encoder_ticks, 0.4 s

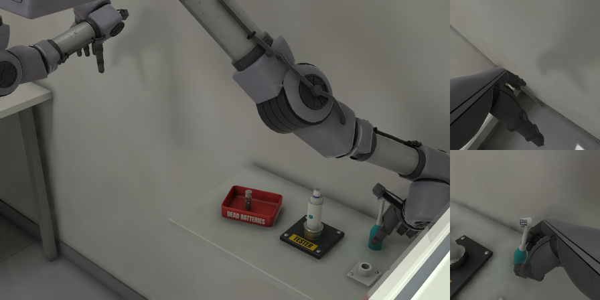R joints 16 37 36 91 -58 -60, 402 -499 39, -6 42 -90, 99 15 0, 38, tips 15 20 124, 23 73 126, 5 73 125, -11 40 66, -27 38 59. L joints -11 -4 111 -38 -80 63, 376 346 196, 4 2 -100, -45 -89 -3, 96, tips 15 12 123, 26 -105 124, 5 -106 125, -16 -106 122, -40 -102 103. Torso joints 691. Base. Camera -555 -872 818, 66 55 -52, 64 -77 1
2229,2466,2455,3085,1389,1370,38,15,20,124,23,73,126,5,73,125,-11,40,66,-27,38,59,1924,2001,3308,1620,1143,2763,96,15,12,123,26,-105,124,5,-106,125,-16,-106,122,-40,-102,103,691,0,0,2048

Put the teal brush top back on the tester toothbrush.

2273,2451,2373,3080,1390,1316,38,15,19,124,23,73,126,5,73,126,-11,40,66,-27,38,59,1924,2001,3308,1621,1143,2763,96,15,12,123,26,-105,124,5,-106,125,-16,-106,122,-40,-102,103,691,0,0,2048
